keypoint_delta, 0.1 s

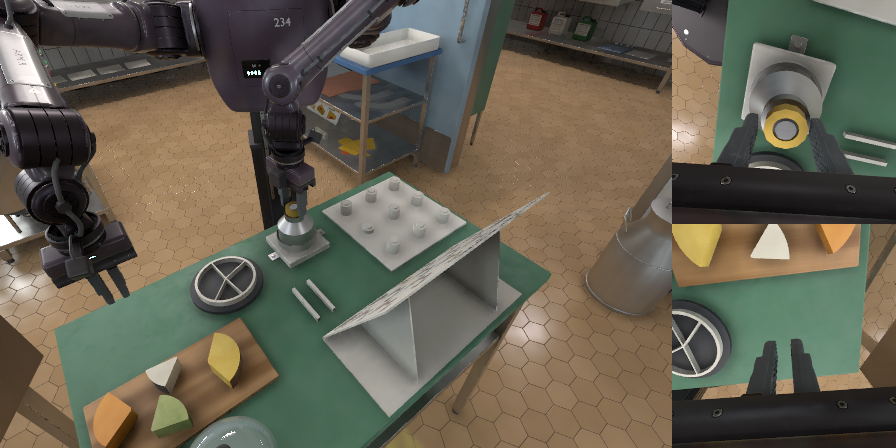R -375 495 381, 0 100 -1, -80 -1 -59, 13. L -101 536 667, -1 100 0, 73 1 -68, 49. Base. Camera 1505, 0 67 75, 100 0 0

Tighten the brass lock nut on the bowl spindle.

R500500500500500500500500500 L501500500514499526483499472 B500500500
